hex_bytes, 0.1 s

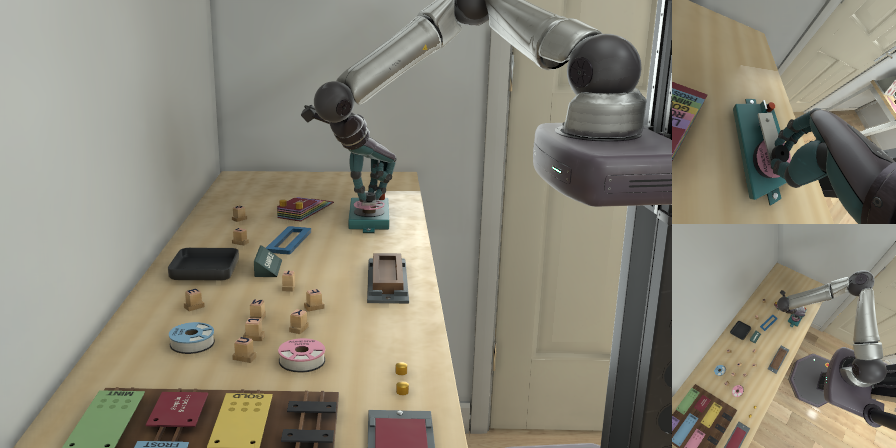R 63 453 1544, 0 100 0, 71 0 70, 17, tips 16 30 124, 24 61 125, 7 63 125, -10 42 56, -22 42 51. Base. Camera 516, 0 32 95, 100 1 0

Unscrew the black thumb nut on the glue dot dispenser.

8008008008167F5556FA5800800800800800800800800800800800800800800800800800800
